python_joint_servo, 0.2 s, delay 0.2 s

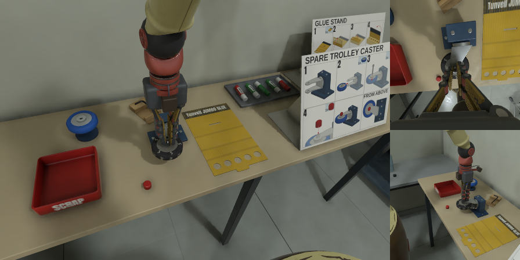R joints -15 17 30 98 0 33 -168, 544 141 106, 0 0 -100, 5 -100 0, 10. Torso joints 262. Base. Camera 131 202 562, 66 -23 -72, -26 -96 6
arm.servo_j([-0.265, 0.305, 0.527, 1.717, 0.003, 0.582, -2.927])
arm.gripper.move(0.010)
torso.move(0.262)
base.move(0.000, 0.000, 0.000)

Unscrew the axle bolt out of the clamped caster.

arm.servo_j([-0.265, 0.249, 0.496, 1.732, 0.003, 0.653, -2.924])
arm.gripper.move(0.000)
